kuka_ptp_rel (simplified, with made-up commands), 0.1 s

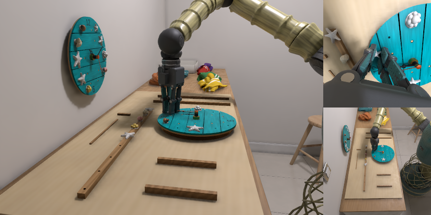R joints 131 37 45 112 -64 -64 12, 687 -168 58, 0 1 -100, -69 73 1, 16. Torso joints 473. Base. Camera 775 709 317, -6 -96 -28, -100 6 -1

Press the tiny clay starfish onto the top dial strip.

PTP_REL {A1 -0.11, A2 -0.10, A3 -0.04, A4 0.01, A5 -0.06, A6 0.15, A7 0.08}
GRIP(9.3)
